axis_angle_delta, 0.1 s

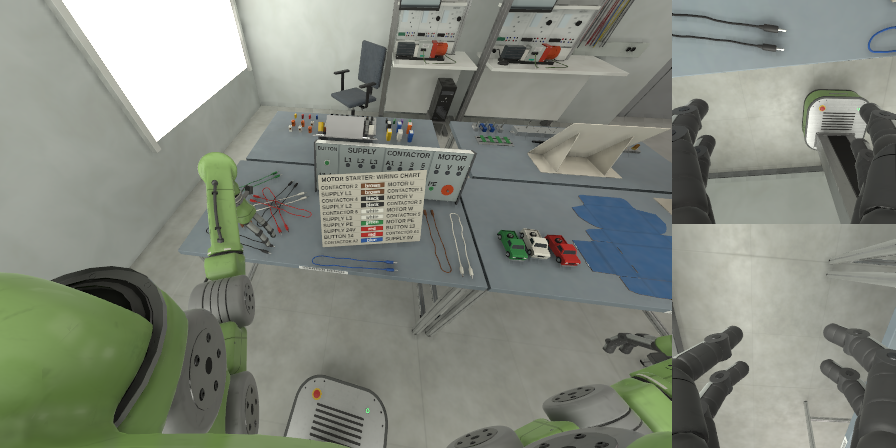R 331 -595 1065, 0 0 -100, 98 22 0, 70, tips 18 -43 147, 18 43 147, -18 43 147, -18 -42 147. L 461 398 1069, 0 0 -100, 0 -100 0, 126, tips 18 74 147, 18 -74 147, -18 -74 147, -18 74 147. Base. Head 14 50. Camera 107 15 1646, 62 16 -77, 25 -97 0

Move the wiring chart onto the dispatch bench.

right position: 0.0 0.1 0.1; rotation: -1.00 0.06 -0.01 0.1; gripper: 7.0; thumb: 0.0 0.0 0.0; index: 0.0 0.0 0.0; middle: 0.0 0.0 0.0; ring: 0.0 0.0 0.0
left position: 0.0 0.1 -0.1; rotation: -0.99 0.12 -0.03 0.1
base: 2.2 5.5 0.8
